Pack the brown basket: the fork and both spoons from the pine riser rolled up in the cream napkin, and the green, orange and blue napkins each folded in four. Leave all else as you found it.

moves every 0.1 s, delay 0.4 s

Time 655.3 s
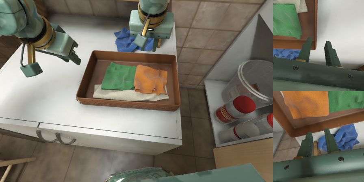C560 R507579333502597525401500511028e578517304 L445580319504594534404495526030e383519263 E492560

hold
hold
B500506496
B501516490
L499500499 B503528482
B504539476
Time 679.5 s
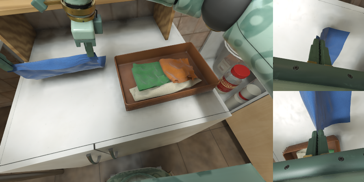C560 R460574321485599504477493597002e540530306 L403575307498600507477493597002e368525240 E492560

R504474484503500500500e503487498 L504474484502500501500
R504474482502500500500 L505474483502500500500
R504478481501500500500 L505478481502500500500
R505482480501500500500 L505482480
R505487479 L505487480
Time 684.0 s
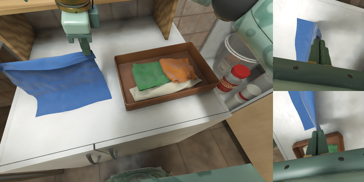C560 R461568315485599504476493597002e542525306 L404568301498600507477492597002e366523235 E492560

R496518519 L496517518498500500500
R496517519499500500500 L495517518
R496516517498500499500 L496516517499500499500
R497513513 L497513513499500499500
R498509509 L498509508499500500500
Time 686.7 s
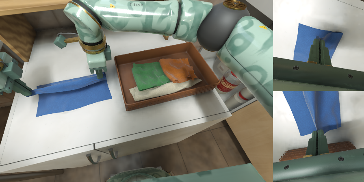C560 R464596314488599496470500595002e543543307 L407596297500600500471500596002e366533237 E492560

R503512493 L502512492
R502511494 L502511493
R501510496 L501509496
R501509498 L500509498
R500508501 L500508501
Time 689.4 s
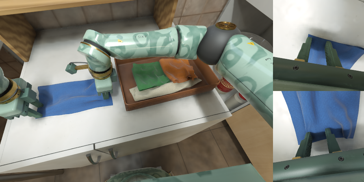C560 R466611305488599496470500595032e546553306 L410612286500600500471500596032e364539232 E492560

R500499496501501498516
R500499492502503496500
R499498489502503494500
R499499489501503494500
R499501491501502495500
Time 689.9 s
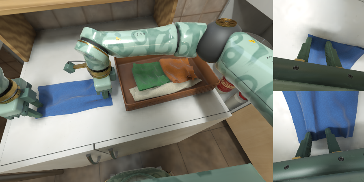C560 R467610305490599497470500596037e545551306 L410612286500600500471500596032e364539232 E492560

R499503493500501497500
R499502496
hold
hold
hold
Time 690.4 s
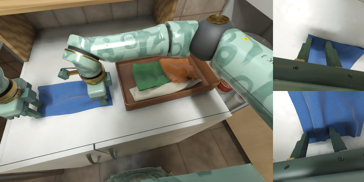C560 R466610300498600500475500597048e540549305 L410612286500600500471500596032e364539232 E492560

R501496499
R501493499
R501492499
R501494499
R501496499
hold
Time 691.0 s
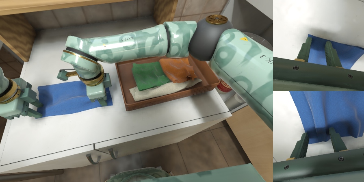C560 R466610299500600500475500597048e539549305 L410612286500600500471500596032e364539232 E492560

hold
hold
R501500497500500500495
R502500495
R503501494501500500495
R503503495
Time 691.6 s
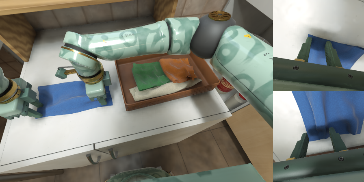C560 R466607299499600500475500597048e539547306 L410612286500600500471500596032e364539232 E492560

R501504497500500499495
R500505499
R500505499500500500495
R500506499
R500506499500500500494
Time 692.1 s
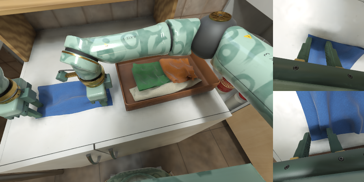C560 R467608297499600501475499597038e540548306 L410612286500600500471500596032e364539232 E492560

R500505499
hold
R501501500
hold
hold
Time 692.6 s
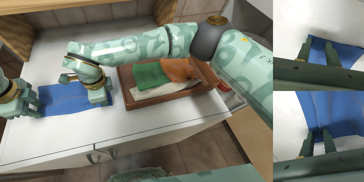C560 R467611296500600500475500597022e539550305 L410612286500600500471500596032e364539232 E492560

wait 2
R501501497500500500495e501505499
R501501494
R501501494500500500495
R501501496500500500495
R501501498499500500495
R501501499499500500496
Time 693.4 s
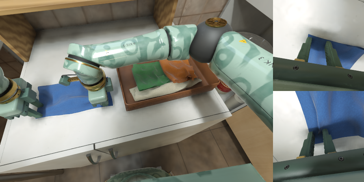C560 R467612296500600500475500597017e540551305 L410612286500600500471500596032e364539232 E492560

R501501499
hold
hold
R500495499 L500494500
R500488500 L501488500
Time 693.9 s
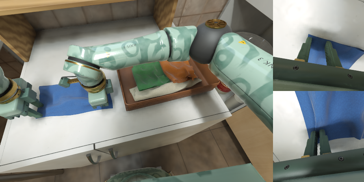C560 R468612295500600500475500597007e540551305 L410612286500600500471500596032e364539232 E492560

R500481502500498500500 L502482500501498500500
R500480504500496500500 L503480499501497501500
R499487503 L503486499
R500495501
hold
R500499500500500500529 L500499500500500500503
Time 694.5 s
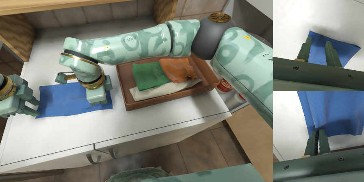C560 R468606295500600500473500596006e540548306 L411607286500600501470499595032e364538232 E492560

R500498501500497500500 L501498499500498500500
R500496504499493500500 L502496499500495500500
R500493508499489500500 L504493498501491500500
R500491511498485500500 L507491498501488500500
R500491511498483500500 L508491498501487500500
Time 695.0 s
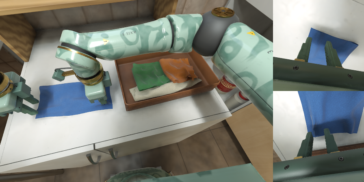C560 R467604296500600500471500596027e540546306 L411604286499600501469499595032e364537232 E492560

R500491511497483500500 L509492499502486500500
R499492511497483500500 L510492499502486500500
R499492511497483500500 L511492499502486500500
R499493510497483501500 L512493498502486499500
R499494510497483501500 L513494498502485499500
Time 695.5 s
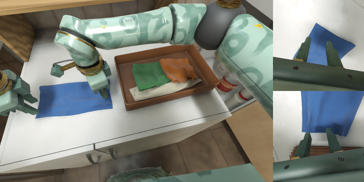C560 R467601301501600497449503586035e540542306 L414601286499600502451498587035e364536232 E492560

R499496509497483501500 L513495499503485499500
R498497509497482501500 L514496499503485499500
R498497509497483501500 L515496499503485499500
R498498509496483501500 L515496498503485499500
R498498508495483502500 L516496499504484499500
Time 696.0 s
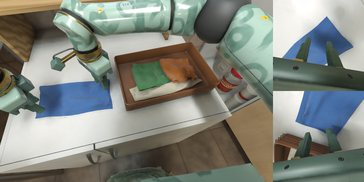C560 R467597306502600491424507565035e539537306 L420597285499600506429495571035e365534235 E492560

R498498508495483502500 L517497499504484498500
R498498509495484502500 L519497499504484498500
R497499508495484503500 L520497499505484498500e508491517
R498498507495484503500 L522497499505484498500
R498498507495484503500 L523498500505484497500
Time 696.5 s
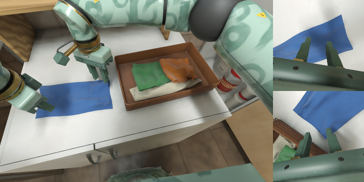C560 R465596311503599484408509537035e535535305 L428596285498599512412492547035e367532240 E492560

R498498506496484503500 L525498501505483497500
R498499505496485504500 L527498503505483497500
R498499503497487504500 L532498506505484497500
R497500501499489503500 L537500508505484496500
R496500499500490502500 L540501511504485496500
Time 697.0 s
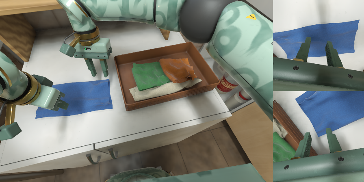C560 R464595315505597475401507508035e530535303 L439595285497598519402493519035e372528250 E492560

R496500499500492502500 L540502513504487497500
R497503499500495502500 L534505512503491498500
R498508499500497501500 L523510508502494498500
R498514499 L511516504
R499519499 L504519501501499499500
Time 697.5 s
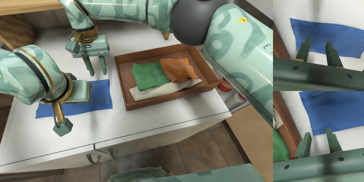C560 R462595316505596473401501486035e526535301 L457595289495596526401498490035e388523269 E492560

R500518499 L501518499
R500514499 L500514499
R500509499 L499509499
hold
hold
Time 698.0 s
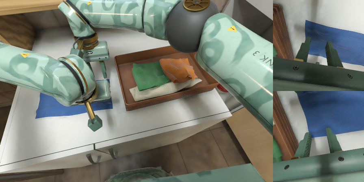C560 R461601316505596473402500482035e524538300 L466601293494596528402500482035e400526279 E492560

L501500499
R501503499 L504503499500499500500
R502506499500501500500 L506506499
R502508499 L505507499500499500500
R501508499 L503507499
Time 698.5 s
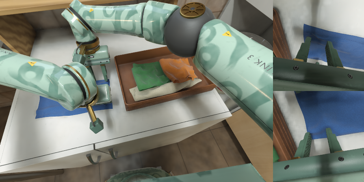C560 R461605316505596473402500482035e524541300 L466605292495596529402500482035e399530279 E492560

R500507499 L501507499
R500507500 L500507499
R500506500 L500507499
R500506500 L500506499
R500503499
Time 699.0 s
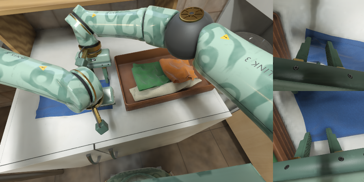C560 R462609316505596473401500483035e524543300 L468609292494596528402500480035e402532281 E492560

L500501500
hold
hold
R499502499500500500495 L499501499500500500495
R497502499 L497501499
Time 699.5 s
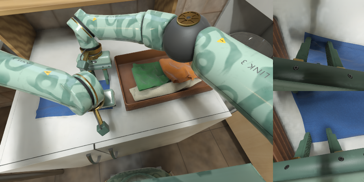C560 R462611316505596473401500483035e523545300 L468612292494596529402500480035e402535282 E492560

R496502499500500500495 L496501499500500500495
R496502498 L496501499500500500495
R496502498500500501495 L496501499500499500495
R496502499 L496501499500499500495
R496502499500500500495 L496501499500500500495
R496502499 L496501499499500500495
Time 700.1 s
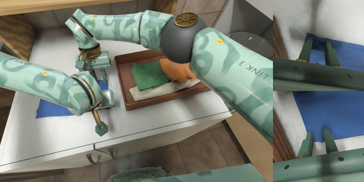C560 R461611316505596473401500483025e522545299 L467612292495596529402500481025e401535281 E492560

R496502498500500500495 L496501499499500501495
R496502499 L496501500500500501495
R498502499500500501497 L497501500500500500496
L498501499500500500497
R499502499500500500497
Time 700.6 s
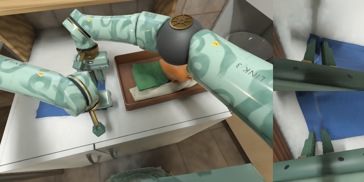C560 R459611316505596473401500483015e520545298 L465612292495596529402501480015e399535280 E492560

L500501500500500500497
hold
hold
R500496500500498500500 L499494500
R500489500500497500500 L498487499
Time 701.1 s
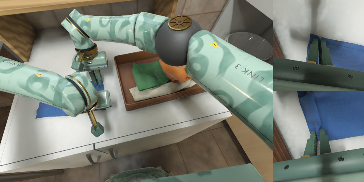C560 R458611315505596473401500484008e519545297 L464612291494596529402500480002e399535279 E492560

R500481500 L497480499500500500504
R501477500500499501500 L498477499
R501476501 L498476501500501500500
R501477501 L499476501
R500476501499501499500 L499477501500502500500
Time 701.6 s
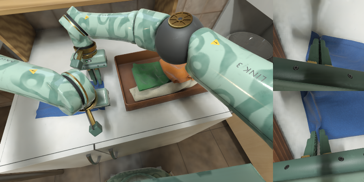C560 R458608315506596473402500481007e519543297 L464608291495596529402501480002e398533279 E492560

R500477501500502499500 L499477502500503501500
R500480501500503500500 L499480502
R501484501 L500485501500502500500
R501491501500501500500 L500492500
R500497500500501500500 L500497500
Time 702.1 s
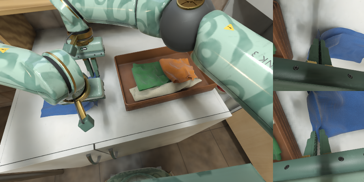C560 R458597316505596473402500481007e520536298 L463597292495596529402501482002e396523276 E492560

hold
hold
hold
hold
hold
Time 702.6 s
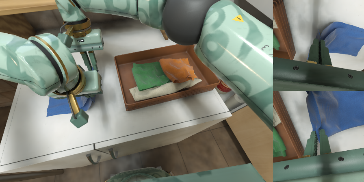C560 R459591317504596473401500484007e521532299 L462591292496596529401500485002e395519274 E492560

hold
R500493500500501500500e499492499 L500494500500501500500
R501486502500502500500 L499487501500502500500
R502478503501503500500 L499478503500503500500
R503473504501504500500 L499472504500504500500
R503469505501505500500 L499469504500505500500
R503467504501505500500 L499468504500505500500
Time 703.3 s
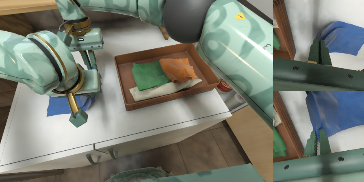C560 R459589317504596473401500485007e521531298 L462589292496596529401500486002e394518274 E492560

R504466504501505500500 L499467504500505500500
R504466504500505500500 L499466504500505501500e495487490
R504466504500505500500 L499466504501505501500
R504467503501505500500 L500467504501505500500
R504467503502505500500 L500467504501505500500
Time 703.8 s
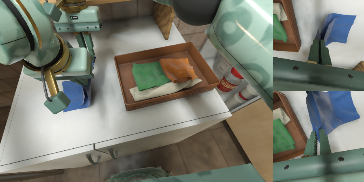C560 R460576319502597474400500492007e522523298 L462576294498596529400500493002e392511268 E492560

R505467503501505500500 L501467504501505500500
R505467502501505500500 L502467503501505500500
R507467503501505500500 L503467504501504500500
R512469503 L507469503500503500500
R517473503500502500500 L512472503500502500500
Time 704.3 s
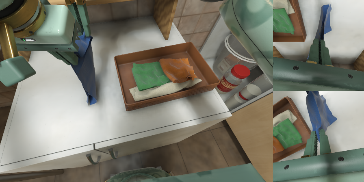C560 R462558321499597476400500502007e523513296 L461558297501595530400500502002e390504263 E492560

R523478504 L520478504
R528483504 L526483505501501500500
R531488504 L531489505
R531493504 L532492505
R532496504500501499500 L533496505500500500500
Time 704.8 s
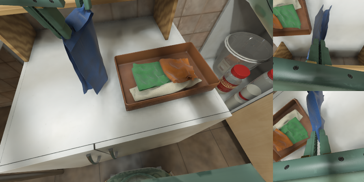C560 R468541323497597477400499509007e525505293 L465541299503595530400500509002e393496260 E492560

R533499504 L533498505e530497515
R533500505500500500500 L533499505e530498514
R533499504 L533499505
R533499504 L533499505
R534499504 L533500505
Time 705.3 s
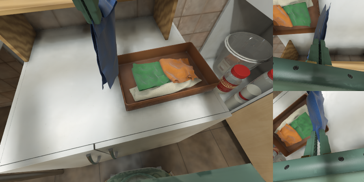C560 R484536326498597477400500510007e541499296 L482536302503595530400500509002e408489266 E492560

R533500504 L533500505
R533500503499499499500 L533499504
R533499503 L533498503
R532499503500499500500 L533499503
R532499503 L533499504500499500500
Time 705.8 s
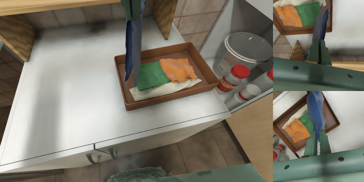C560 R502537329497597477400499509007e558497298 L499537305502595530400500509002e425488272 E492560

R532500503 L533499504
R530500503500499499500 L531499503501499499500
R527499503500499500500e513487488 L527500502
R520499501e513495493 L520499502
R514498501501502501500e516513503 L513499501
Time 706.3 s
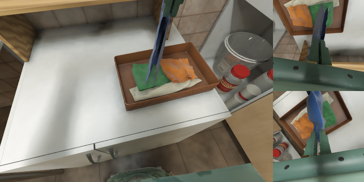C560 R519537332498597477400499508007e572497297 L517537308502595530400499508002e443488274 E492560

R508499501e512516506 L506500501500500500500
R503499501501501500500 L502500500
hold
hold
hold
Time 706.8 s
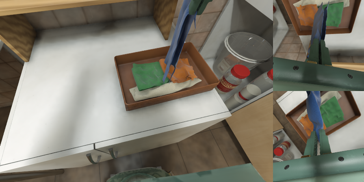C560 R530537333497597478400499508007e581497295 L528536309502595531400500507002e456490274 E492560

hold
hold
hold
hold
hold
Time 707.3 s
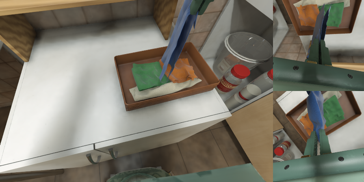C560 R531536334497598478400499509007e583498295 L528537309502595531400500507002e456490273 E492560

hold
hold
hold
hold
hold
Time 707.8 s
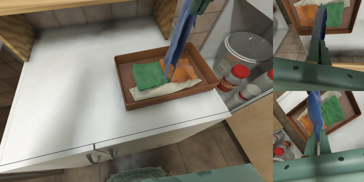C560 R530536334497598478400499509007e583498295 L528536309502595531400500507002e457490273 E492560

hold
B500498502
B499491507
B499480514
B499470522
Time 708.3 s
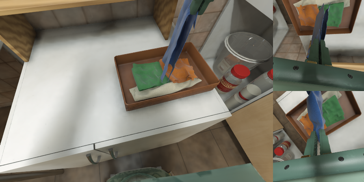C560 R530536334497598478400499509007e583498295 L528536309502595531400500507002e457490273 E492560

B498461529
B498454535
B498449539
B498445542
B498443542
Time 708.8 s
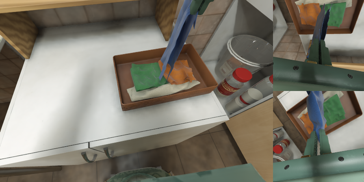C560 R530536334497598478400499509007e582498294 L528536309502595531400500507002e455490274 E492560

B498443542
B498446541
B498450538
B499456533
B499464527
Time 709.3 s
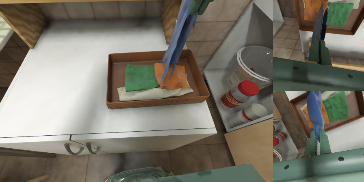C560 R530536334497598478400499509007e583498295 L528536309502595531400500507002e457490273 E492560

B499474520
B499484512
hold
hold
hold
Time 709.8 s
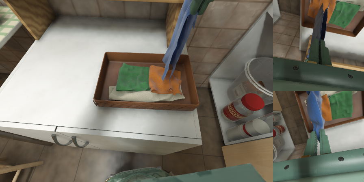C560 R530536334496598478400498509007e582498294 L528537309502595530400500507002e455490273 E492560

hold
hold
hold
hold
hold
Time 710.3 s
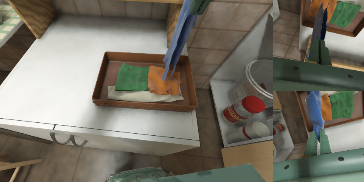C560 R530536334497598478400499509007e583498295 L528536309502595531400500507002e457490273 E492560

hold
hold
hold
R500500499 L500500499
R499505499499499499500 L500505499
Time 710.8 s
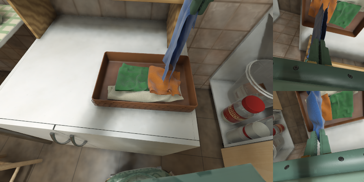C560 R530536334497598478400499509007e583498295 L528536309502595531400500507002e456490273 E492560

R498511499499498499500 L499511499
R497517499499498499500 L498516500
R495519499 L497518500500499500500
R492519499 L493519499
R489518500 L489518500
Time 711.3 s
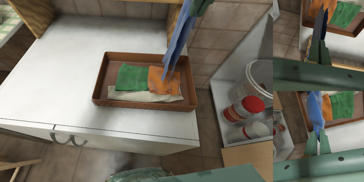C560 R530538334498597478400499508007e582499295 L528538309502595531400500507002e456490274 E492560

R486516500 L486516500
R484514501 L484514500
R482512501 L482513500
R482511501 L482512500
R482512500 L482512501
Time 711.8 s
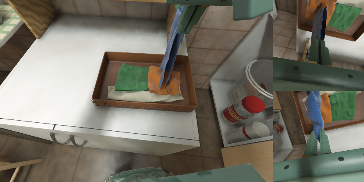C560 R527547334498597477400500507007e582504298 L525547309502595531400500506002e453493277 E492560

R482513501 L482512501
R482513501 L482513501
R482513501 L483513500
R483513500 L483513500
R483513500 L483513500
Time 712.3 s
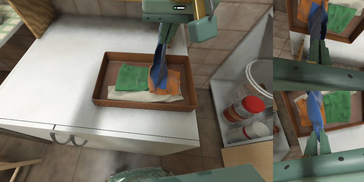C560 R517555334499597477400500507007e576508302 L515555310502595531400500507002e444495279 E492560

R484513501 L483514500
R484513501 L483514500
R484514501 L483514501
R483514500 L484515501
R484515501 L484515500
